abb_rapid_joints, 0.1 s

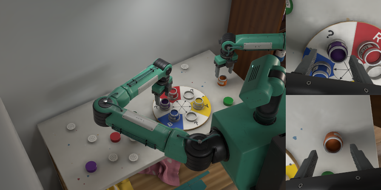R joints 94 41 -99 99 -88 83 -122, 603 -200 78, 1 0 -100, 0 -100 0, 68. L joints 93 41 -97 106 91 -84 96, 564 172 85, 0 0 -100, 51 -86 0, 68. Torso joints 574. Base. Camera -598 686 1465, 65 -23 -73, -38 -92 -4
T_ROB_R: MoveAbsJ [94.0,41.3,-99.2,99.2,-88.4,82.6,-122.4], vmax, fine, tool0;
T_ROB_R: g_MoveTo 68.3;
T_ROB_L: MoveAbsJ [93.1,41.1,-96.8,105.9,91.0,-84.4,95.5], vmax, fine, tool0;
T_ROB_L: g_MoveTo 67.8;
Set_torso [574.2];
Set_base [0.0,0.0,0.0];

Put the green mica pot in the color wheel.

T_ROB_R: MoveAbsJ [94.2,41.3,-99.1,99.2,-88.3,82.8,-122.4], vmax, fine, tool0;
T_ROB_L: MoveAbsJ [94.9,46.4,-96.4,106.9,92.6,-86.2,91.2], vmax, fine, tool0;
Set_torso [572.6];
Set_base [0.0,0.1,0.0];
